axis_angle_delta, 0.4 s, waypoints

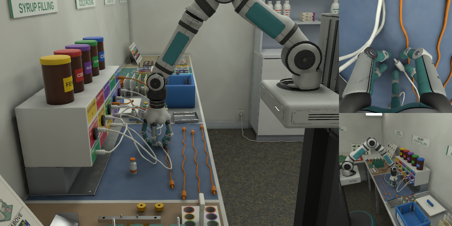R 573 -70 819, 1 -3 -100, -40 92 -3, 46, tips 0 -30 147, 29 -9 146, 18 26 147, -18 25 147, -28 -9 147. Base. Camera 496 1192 1375, 2 -94 -33, -100 -2 -2

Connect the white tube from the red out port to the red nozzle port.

position: -0.2 0.0 4.1; gripper: 4.1; thumb: 0.0 0.4 0.0; index: -0.3 0.1 0.0; middle: -0.2 -0.4 0.0; ring: 0.2 -0.3 0.0; little: 0.3 0.1 0.0
base: 0.1 0.0 0.0
